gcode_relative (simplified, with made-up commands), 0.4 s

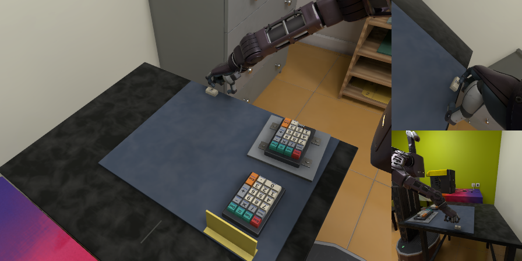R 546 -299 44, -1 1 -100, 100 -4 -1, 31, tips 13 9 91, 13 69 91, 5 36 62, -8 34 55, -17 33 50. Base. Camera 152 353 665, 43 -54 -72, -82 -56 -6

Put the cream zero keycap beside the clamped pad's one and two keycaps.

G91 G1 X34.2 Y-5.5 Z-12.7 A0.3 B-0.2 C-0.4 S31.2
